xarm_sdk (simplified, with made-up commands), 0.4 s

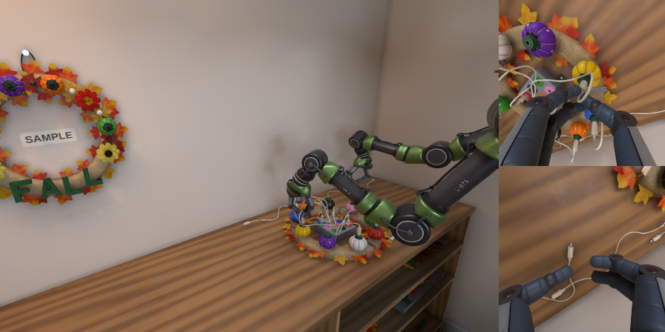R 716 -85 95, 10 25 -96, 34 90 27, 22, tips 0 -20 129, 12 19 130, -12 19 130. L 580 421 129, 2 -24 -97, 74 66 -15, 0, tips 0 5 143, 12 -9 146, -12 1 144. Base. Camera -89 1071 630, 81 -50 -31, -53 -85 -3
right.set_servo_cartesian([716.3, -85.4, 94.7, 164.1, 0.1, 159.0])
right.set_gripper_position(151)
right.move_thumb(0.0, -20.4, 129.1)
right.move_index(11.5, 19.1, 130.4)
right.move_middle(-11.5, 19.3, 130.4)
left.set_servo_cartesian([580.3, 420.8, 129.3, -171.4, 10.7, 133.3])
left.set_gripper_position(0)
left.move_thumb(0.0, 4.7, 143.0)
left.move_index(11.5, -9.2, 146.2)
left.move_middle(-11.5, 1.4, 143.7)
base.move(0.0, 0.0, 0.0)

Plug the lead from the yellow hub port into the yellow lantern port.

right.set_servo_cartesian([716.1, -85.3, 103.3, 163.0, 1.8, 159.7])
right.set_gripper_position(164)
right.move_thumb(0.0, -21.4, 129.1)
right.move_index(11.5, 19.2, 130.3)
right.move_middle(-11.5, 19.4, 129.9)
left.set_servo_cartesian([580.5, 420.2, 131.2, -171.5, 10.7, 133.3])
left.set_gripper_position(175)
left.move_thumb(0.0, 23.9, 145.4)
left.move_index(11.5, -23.0, 146.5)
left.move_middle(-11.5, -22.5, 146.7)
base.move(-0.1, -0.1, 0.0)
